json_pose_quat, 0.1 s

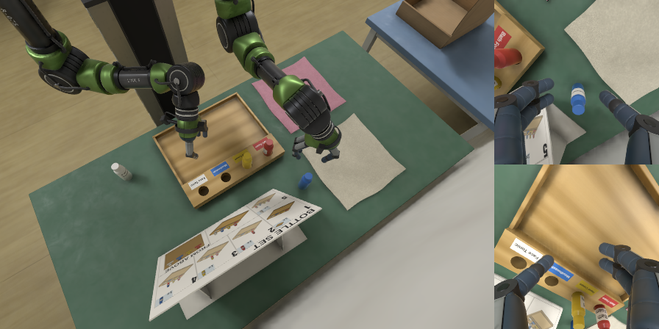R 345 -42 106, 2 5 -100, -72 69 2, 60, tips 0 -40 146, 12 38 146, -12 38 147. L 582 223 134, 0 1 -100, 75 66 0, 60, tips 0 39 146, 12 -38 146, -12 -38 146. Base. Camera 746 -126 844, -32 22 -92, 55 84 1
{"right": {"position": [0.345, -0.042, 0.106], "rotation": [0.018, -0.392, 0.920, 0.018], "gripper": 0.060, "thumb": [0.000, -0.040, 0.146], "index": [0.012, 0.038, 0.146], "middle": [-0.012, 0.038, 0.147]}, "left": {"position": [0.582, 0.223, 0.134], "rotation": [0.003, -0.413, -0.911, -0.002], "gripper": 0.060, "thumb": [0.000, 0.039, 0.146], "index": [0.012, -0.038, 0.146], "middle": [-0.012, -0.038, 0.146]}, "base": [0.000, 0.000, 0.000]}

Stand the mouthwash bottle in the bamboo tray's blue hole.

{"right": {"position": [0.295, -0.092, 0.114], "rotation": [0.010, -0.362, 0.932, 0.011], "thumb": [0.000, -0.039, 0.146], "middle": [-0.012, 0.038, 0.146]}, "left": {"position": [0.617, 0.193, 0.129], "rotation": [0.000, -0.420, -0.908, 0.000], "thumb": [0.000, 0.039, 0.145], "index": [0.012, -0.039, 0.146], "middle": [-0.012, -0.039, 0.146]}}
